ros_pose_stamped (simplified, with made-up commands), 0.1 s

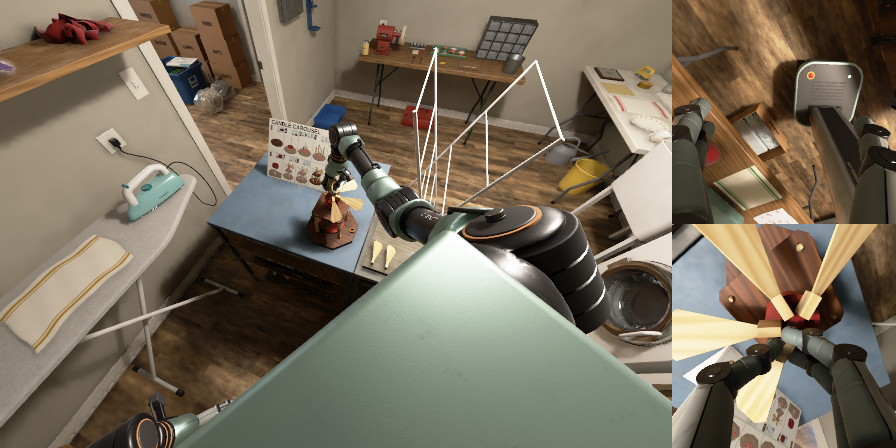R 600 -408 1046, 7 12 -99, -3 99 12, 0, tips 0 -9 145, 12 6 146, -12 10 147. L 225 256 1011, 0 4 -100, -3 -100 -4, 126, tips 0 75 145, 12 -74 147, -12 -74 147. Base. Camera 110 -45 1684, 45 -35 -82, -61 -79 0
right_pose: {position: {x: 0.6004, y: -0.4081, z: 1.0464}, orientation: {x: -0.014, y: 0.997, z: 0.060, w: 0.038}}
right_gripper: {position: 0.0000}
right_thumb: {thumb_x: 0.0000, thumb_y: -0.0091, thumb_z: 0.1450}
right_index: {index_x: 0.0115, index_y: 0.0058, index_z: 0.1458}
right_middle: {middle_x: -0.0115, middle_y: 0.0098, middle_z: 0.1465}
left_pose: {position: {x: 0.2254, y: 0.2556, z: 1.0113}, orientation: {x: -1.000, y: 0.014, z: -0.002, w: 0.021}}
left_gripper: {position: 0.1261}
left_thumb: {thumb_x: 0.0000, thumb_y: 0.0751, thumb_z: 0.1454}
left_index: {index_x: 0.0115, index_y: -0.0741, index_z: 0.1465}
left_middle: {middle_x: -0.0115, middle_y: -0.0741, middle_z: 0.1465}
base: {forward: 0.0000, left: 0.0000, turn_left: 0.000}

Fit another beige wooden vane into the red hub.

right_pose: {position: {x: 0.6007, y: -0.4081, z: 1.0401}, orientation: {x: -0.014, y: 0.997, z: 0.060, w: 0.038}}
right_thumb: {thumb_x: 0.0000, thumb_y: -0.0020, thumb_z: 0.1419}
right_index: {index_x: 0.0115, index_y: 0.0046, index_z: 0.1454}
right_middle: {middle_x: -0.0115, middle_y: -0.0010, middle_z: 0.1417}
